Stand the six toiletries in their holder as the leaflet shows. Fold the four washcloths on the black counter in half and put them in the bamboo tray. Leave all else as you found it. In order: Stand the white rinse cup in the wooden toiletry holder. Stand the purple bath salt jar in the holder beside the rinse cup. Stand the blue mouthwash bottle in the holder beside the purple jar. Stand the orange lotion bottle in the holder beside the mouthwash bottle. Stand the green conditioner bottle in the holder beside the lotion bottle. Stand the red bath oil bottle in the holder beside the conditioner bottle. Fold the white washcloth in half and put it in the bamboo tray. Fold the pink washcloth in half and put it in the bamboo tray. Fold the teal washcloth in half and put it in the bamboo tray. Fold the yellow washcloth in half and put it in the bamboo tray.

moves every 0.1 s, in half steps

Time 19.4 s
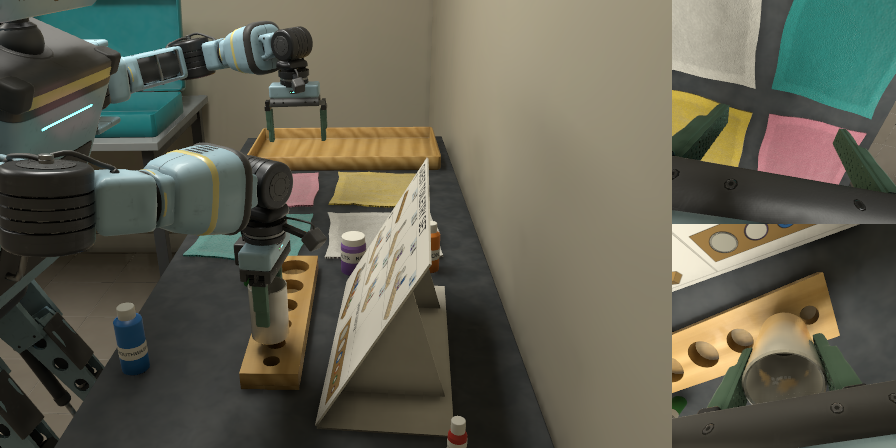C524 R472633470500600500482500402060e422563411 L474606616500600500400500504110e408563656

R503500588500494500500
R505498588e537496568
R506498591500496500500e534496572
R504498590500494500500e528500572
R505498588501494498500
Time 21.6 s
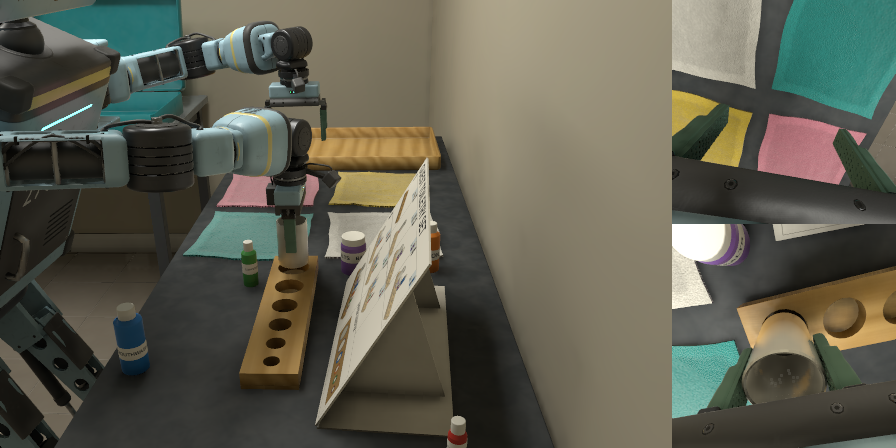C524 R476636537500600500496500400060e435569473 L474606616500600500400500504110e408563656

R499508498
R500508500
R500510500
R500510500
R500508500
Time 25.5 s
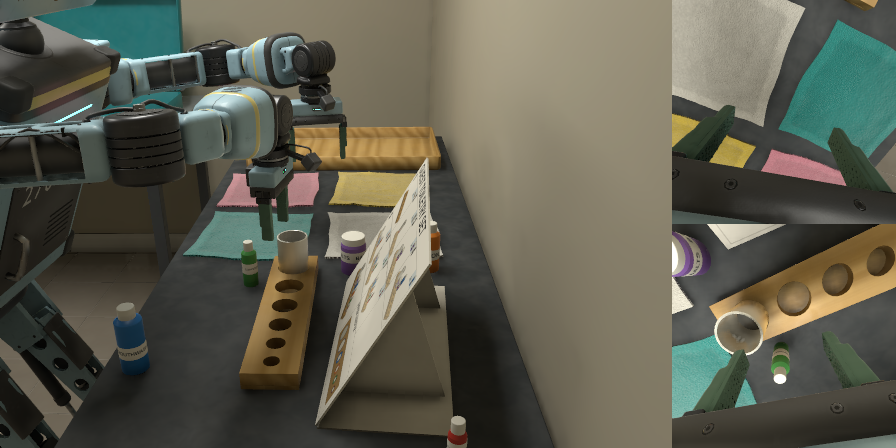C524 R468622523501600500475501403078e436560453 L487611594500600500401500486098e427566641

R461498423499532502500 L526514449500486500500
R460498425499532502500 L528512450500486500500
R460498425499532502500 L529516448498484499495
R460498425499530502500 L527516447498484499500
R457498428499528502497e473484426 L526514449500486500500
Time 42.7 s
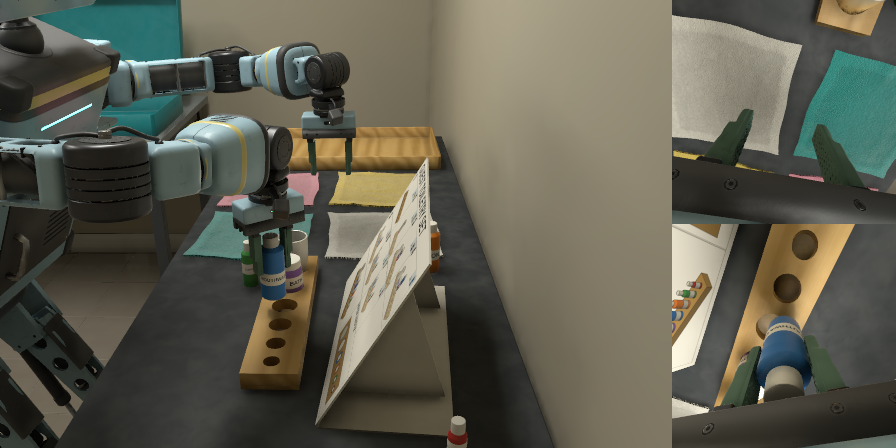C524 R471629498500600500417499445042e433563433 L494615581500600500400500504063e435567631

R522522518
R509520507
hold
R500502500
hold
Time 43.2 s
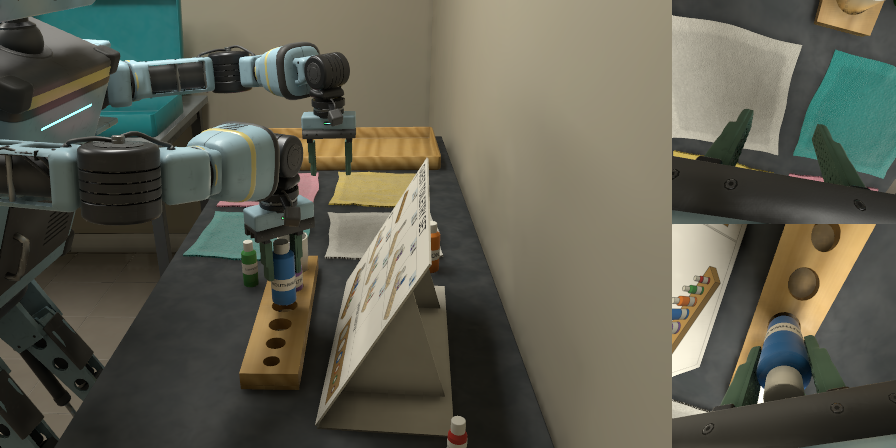C524 R474633500500600500417500444042e434565436 L494615581500600500400500504063e435567631

hold
hold
R500502500
R500506500
R500510500
R500510500
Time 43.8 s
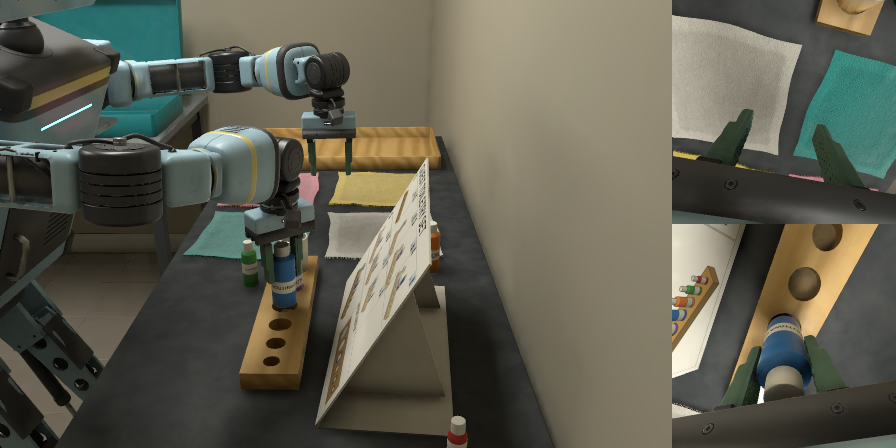C524 R474634500500600500417500445042e434566436 L494615581500600500400500504063e435567631

R500510500
R500508500
R500508500
R500508500
R500510500
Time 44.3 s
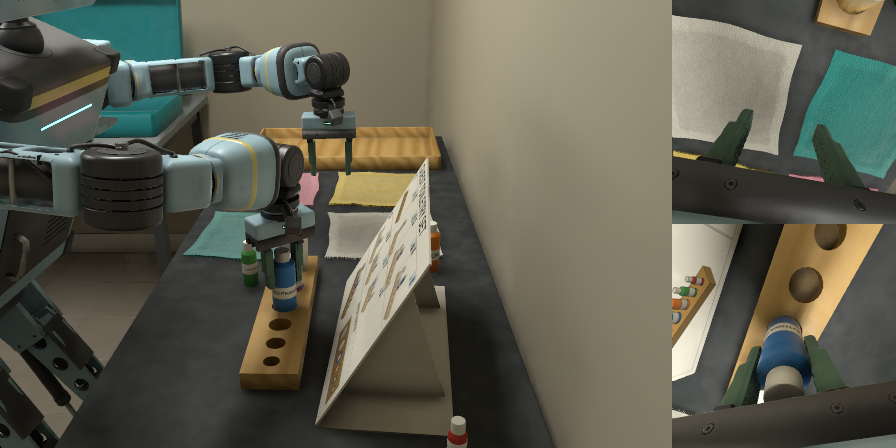C524 R474637500500600500417500444042e434567437 L494615581500600500400500504063e435567631

R500510500
R498510499
R498508499
R500508500
R500510500
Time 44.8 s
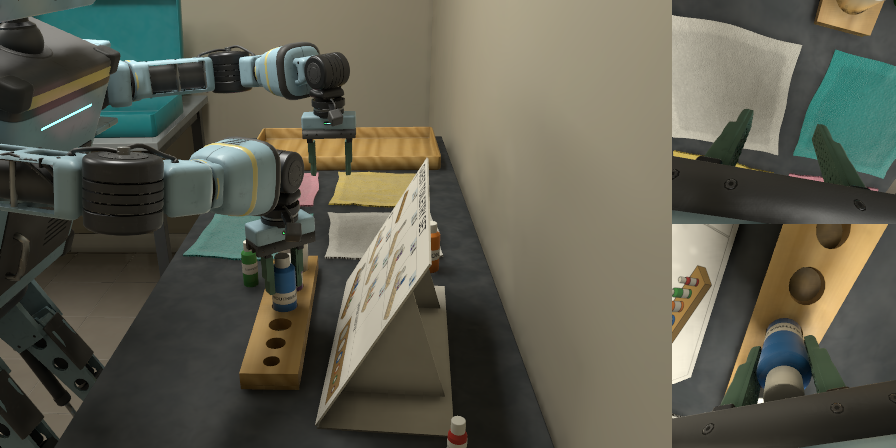C524 R474640500500600500417500445042e434569437 L494615581500600500400500504063e435567631

R500510500
R500510500
R500508500
R500500500
hold
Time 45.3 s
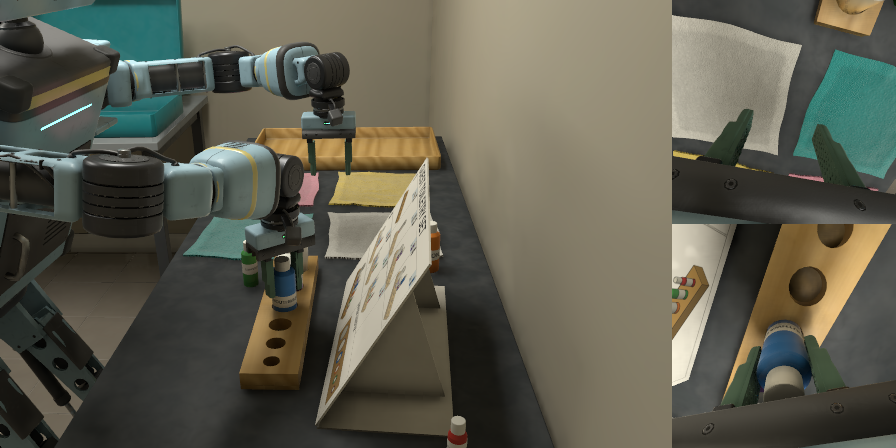C524 R474641500500600500417500444043e434570437 L494615581500600500400500504063e435567631

hold
hold
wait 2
R500500500500500500513
hold
hold
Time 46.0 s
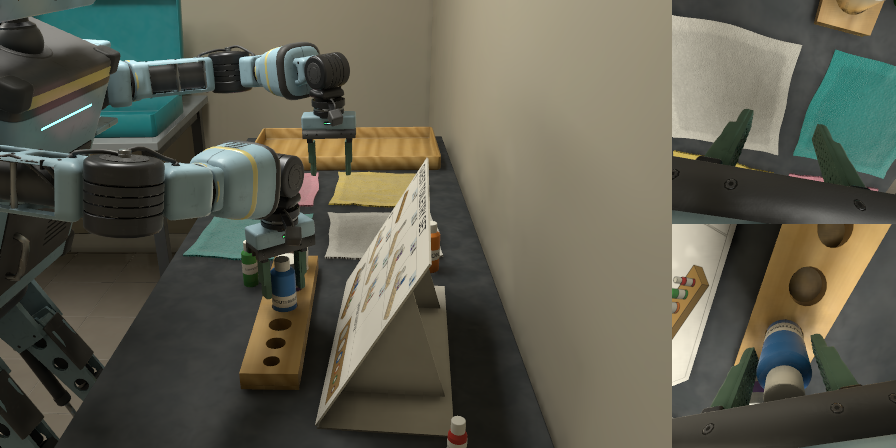C524 R474641500500600500417500444055e434570437 L494615581500600500400500504063e435567631

hold
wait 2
R500486500
R500470500
R500446500
R500428500
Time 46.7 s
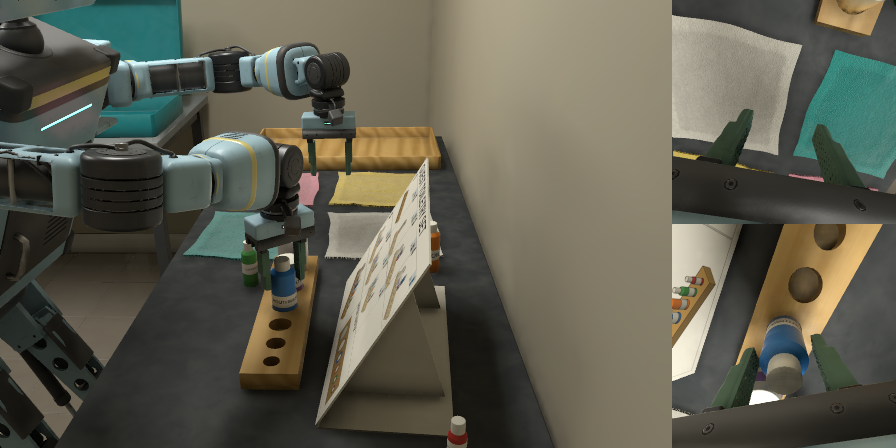C524 R474635500500600500417500444055e434567436 L494615581500600500400500504063e435567631

R501416498
R496420493501502502500
R485438471503506503500
R473462447505512504500
R465482430509516505500
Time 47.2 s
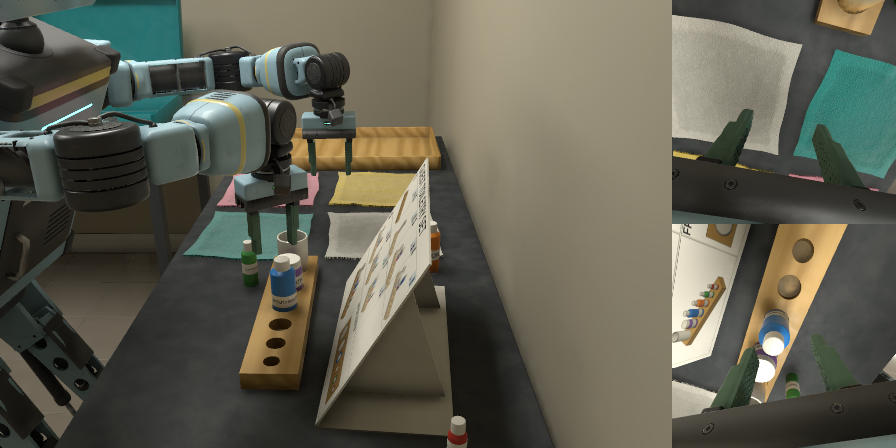C524 R471617494499600502414500449055e431558428 L494615581500600500400500504063e435567631

R461490423509520505500
R459492422509520505500e452498412
R459492422509520505500e448500417
R460494420509520507500e441502420
R458494420509520507500e434502422
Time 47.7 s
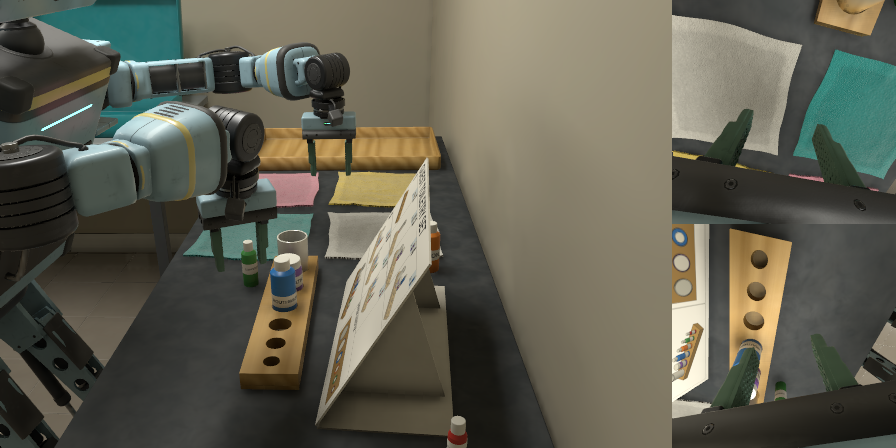C524 R460615473496599512406501465055e417558404 L494615581500600500400500504063e435568631

R460492420509520505500
R460498420509518505497
R463498422510520503500
R466500420510520503500
R466502420510520503500
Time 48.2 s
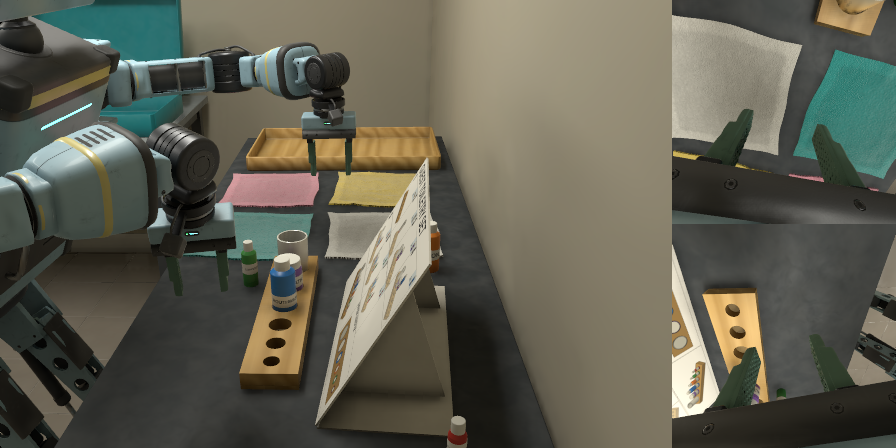C524 R449613451497598522401500484052e395561386 L494615581500600500400500504063e435567631

R464502420510520501500
R464502420510520501500
R466502420510520503500
R467502423510520503497
R471502426508518500500
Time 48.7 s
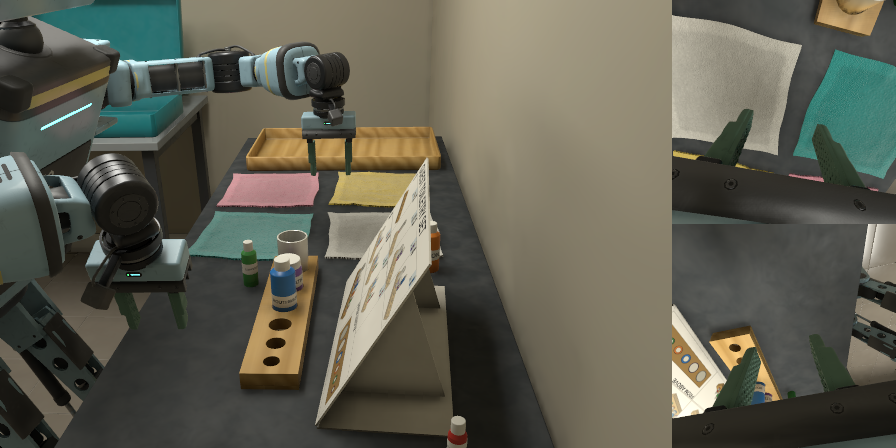C524 R439614430501595531400500503052e371563376 L494615581500600500400500504063e435567631

R478502444506514500500
R487500465504508501500
R494500484
hold
hold
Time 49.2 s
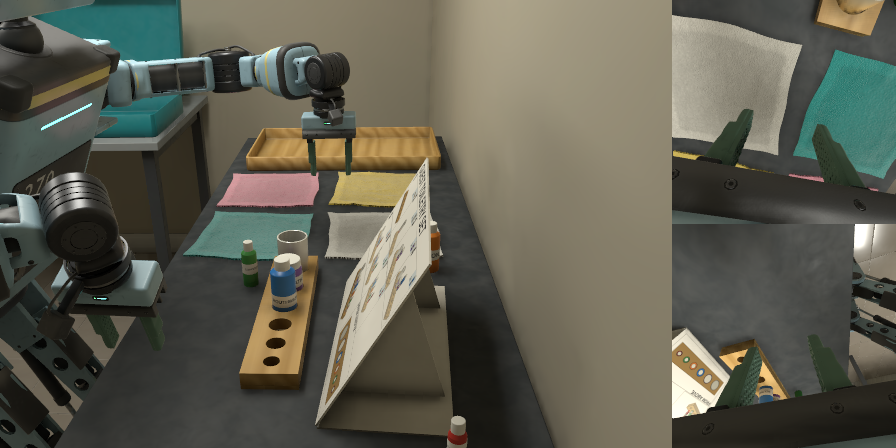C524 R436614421503594534400500510049e362564375 L494615581500600500400500503063e435567631

hold
B504499501
R499500502500502500500 B514495503
B528491507
B542487510
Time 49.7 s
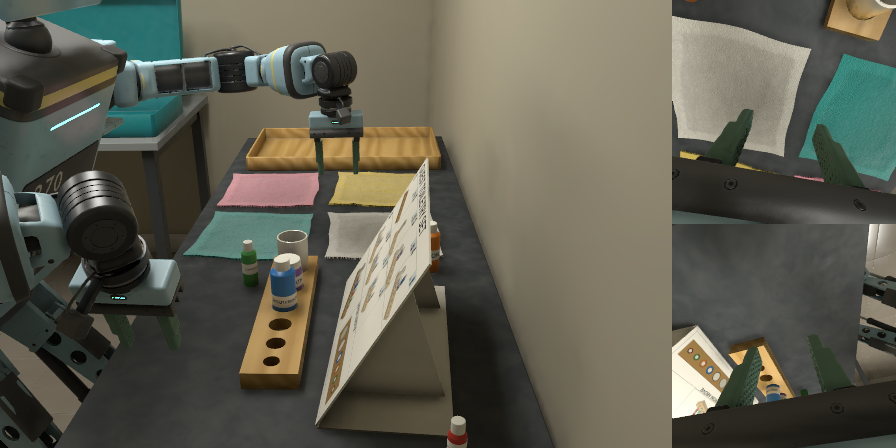C524 R444614419503594534400500509049e369564372 L500614580500600500400500502063e440567629

B551484513
B554483514
B553484513
B546486511
B535489509
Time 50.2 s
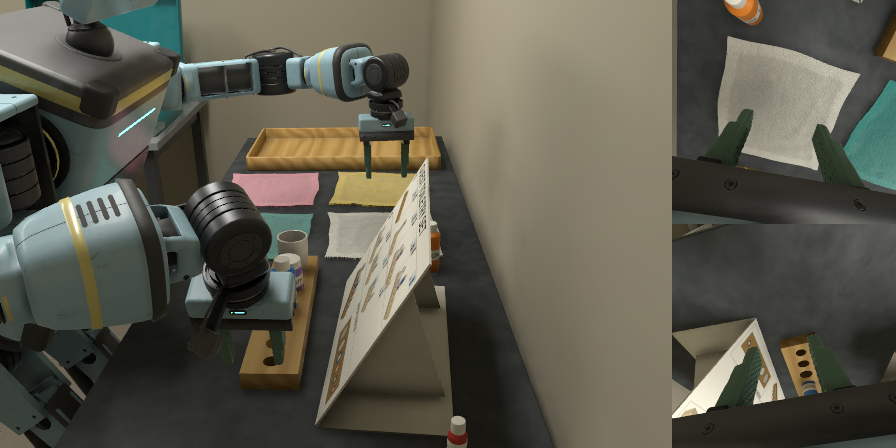C524 R477614412501594535400499505049e403564363 L525615575500600500400500497063e461567622

B522493506
hold
hold
hold
hold
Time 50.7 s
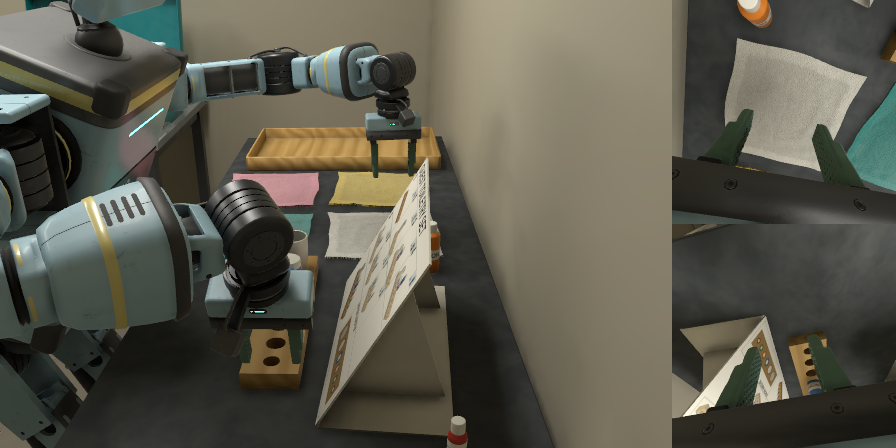C524 R479614412501594534400500504049e410564361 L527615576500600500400500497063e465567621

hold
hold
hold
hold
hold
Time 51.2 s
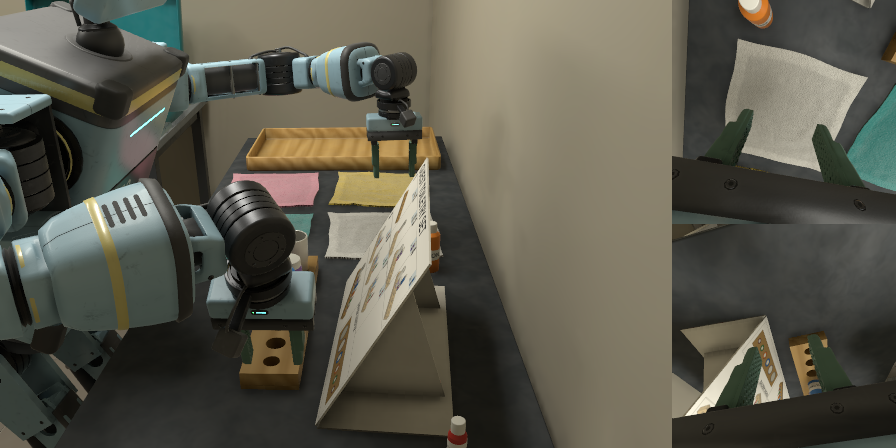C524 R480614412501594534400500504049e410564361 L527615575500600500400500497063e465567621

hold
L507504491498500499500
L516510479496502501497
L530518460494504500500
L540524445490504499500
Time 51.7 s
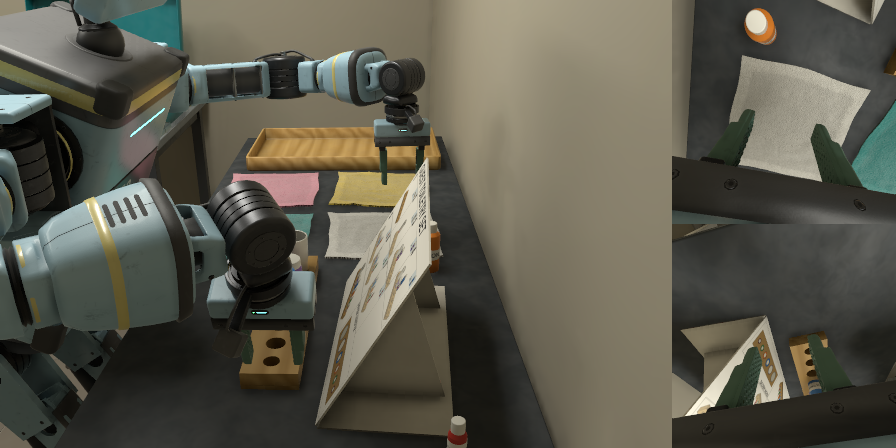C524 R480614412501594534400500504049e410564361 L532618569500600496400499499060e468569617

L546526438488504499500
L547528436488506499500
L547528436488506499500
L543526441488506499497
L533518455492504500500
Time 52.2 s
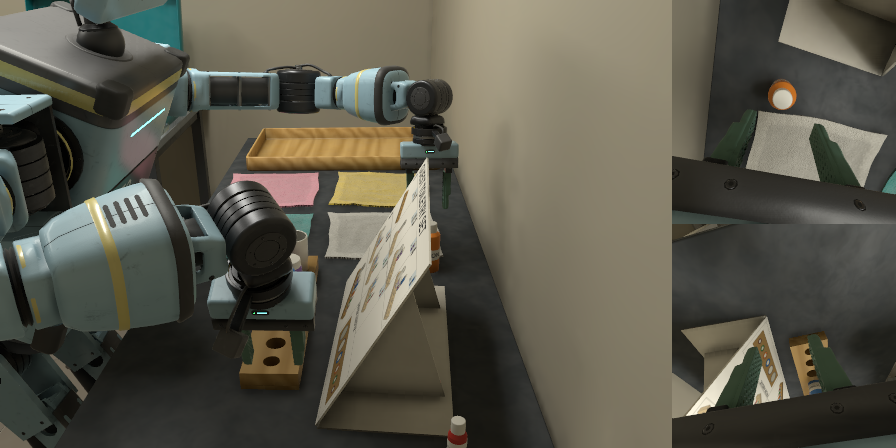C524 R480614412501594534400499504049e410564361 L544625552499599484400499504057e477573601

L520512472494502498500
L509506488
hold
hold
hold
L498506499
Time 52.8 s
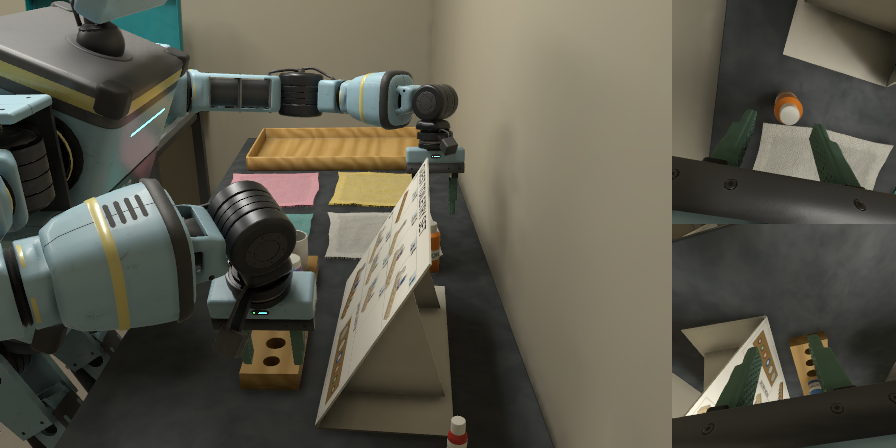C524 R480614412501594535400500504049e410564361 L546626550499598483400500504057e478574597

L499514498
L495528496
L493538494500500500497e498512501
L495544495
L497544495
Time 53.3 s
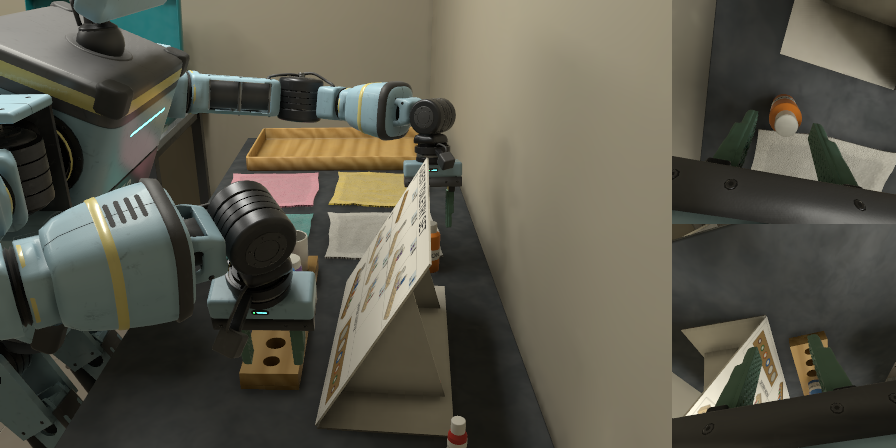C524 R480614412501594535400500504049e410564361 L545634549500599483400500504054e478577597

L499546496
L501540496
L499532496
L499520496500500500497
L501508498
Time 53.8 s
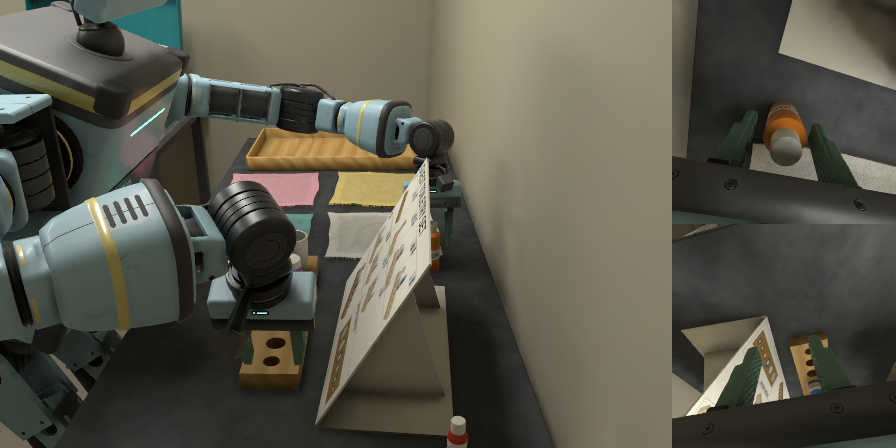C524 R480614412501594534400500504049e410564361 L544644548499599483400500504054e477582595

hold
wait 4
L500500500500500500496
hold
hold
L500500500500500500496
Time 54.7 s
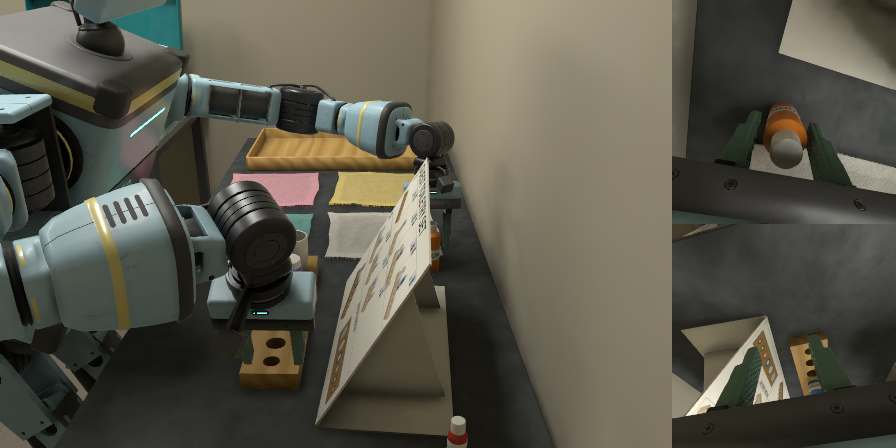C524 R480614412501594535400500504049e410564361 L544644548499599483400500504047e477582595

hold
L500500500500500500496
hold
L500500500500500500496
hold
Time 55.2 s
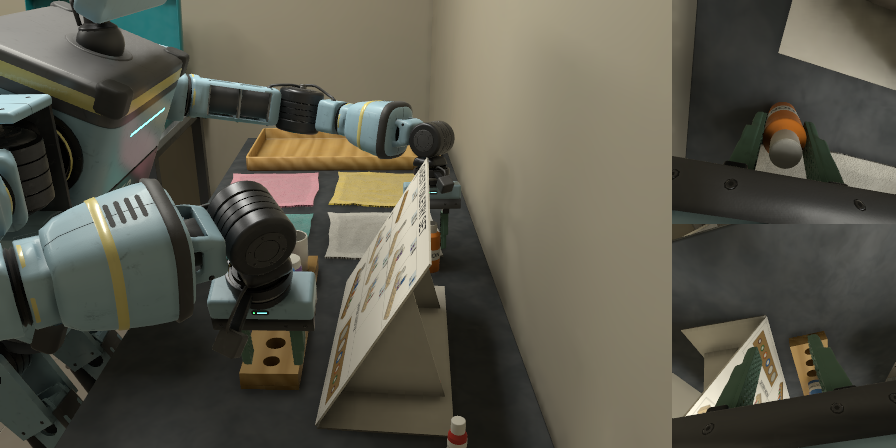C524 R480614412501594535400500504049e410564361 L544644548499599483400500504036e477582595

L500500500500500500496
hold
L500500500500500500496
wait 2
L499488502500500500506
L498472506
L495450509
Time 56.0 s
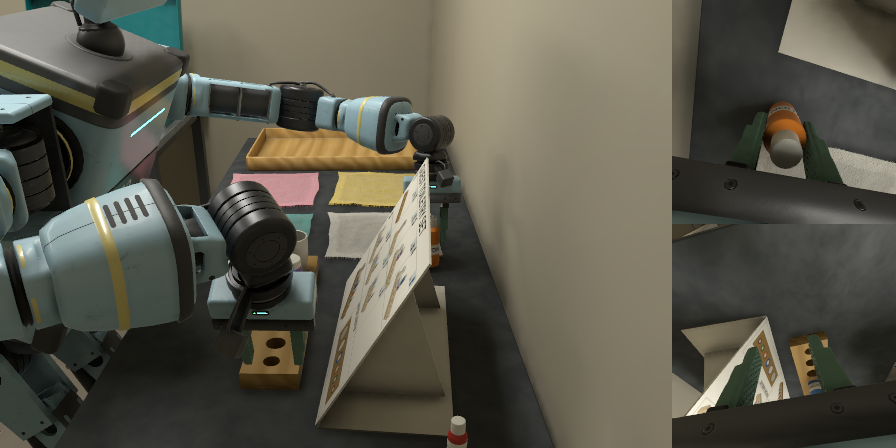C524 R480614412501594535400499504049e410564361 L544640548499599483400500504035e477581596

L488434513500498500500
L469432514500496500500e487468546
L447444510499492502500e478474558
L431454508499490502500e470482562
L423458508499490502500e466486563
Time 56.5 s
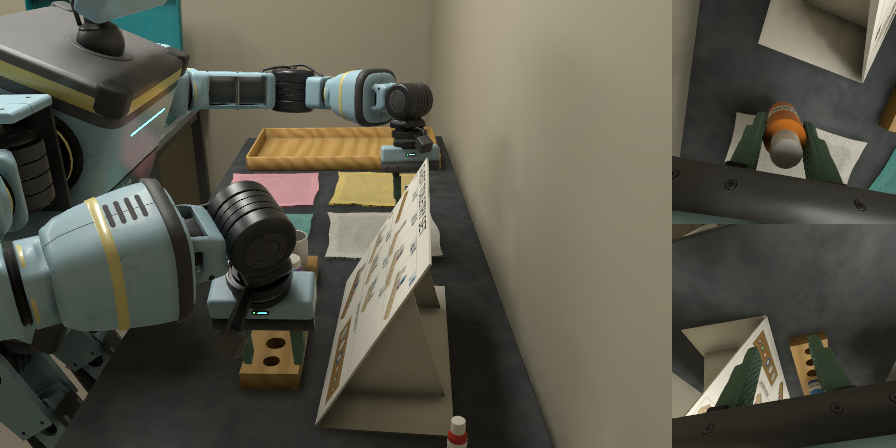C524 R480614412501594535400500504049e410564361 L532624552501599483400500498035e473575609

L421460507499490502500
L421460507499490502500
L421458507500490500500
L420462505499488502500
L424464498499488502500
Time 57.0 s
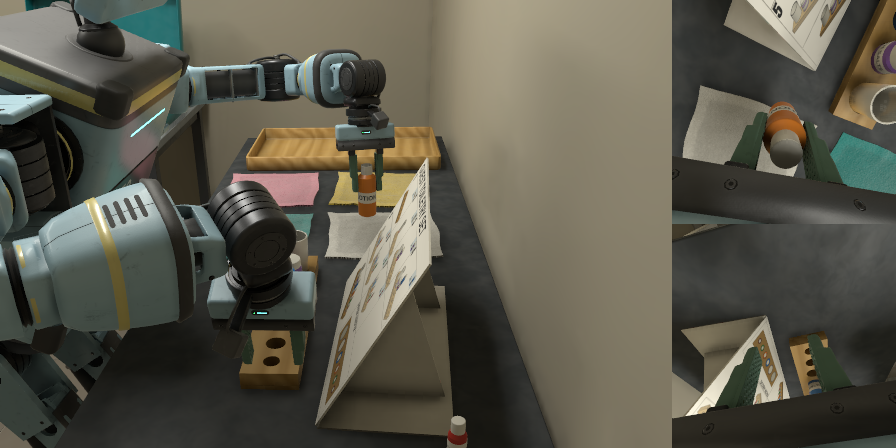C524 R480614412501594535400500504049e410564361 L511613553503599483401500487035e464571623

L429468487499488502500
L440480463499486502500e499486502
L448490440499486502500
L454494427499486502500
L454494425498484499500
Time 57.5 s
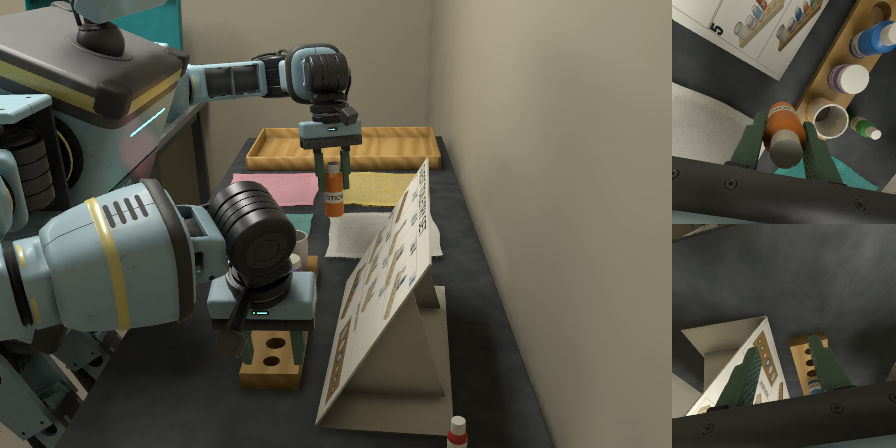C524 R480614412501594535400499504049e410564361 L496609540504599483403500474035e465569621

L454496425498484499500
L454496425499484502500
L456496426499484502500
L459496424500484500500e536490435
L465498422500484500500e536488429
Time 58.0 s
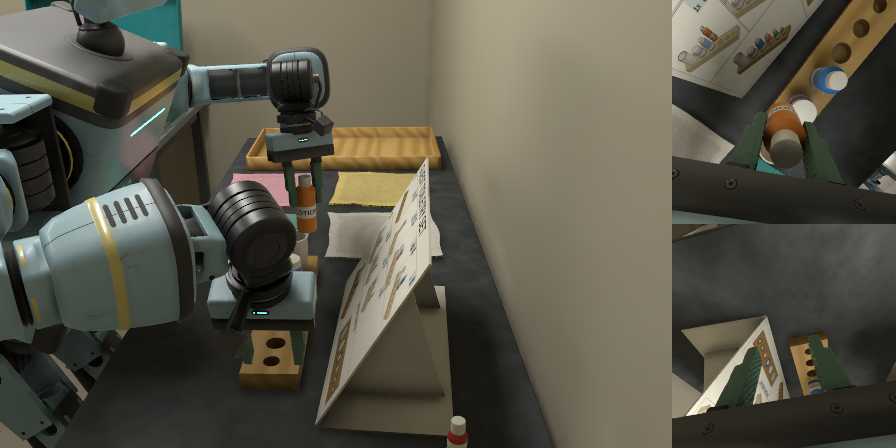C524 R480614412501594534400500504049e410564361 L484608519507598484408500460035e475568606

L472500420499486502500e534492422
L475504416499488502500
L478502415498488499500
L478502415498488499500
L479504418500488500500
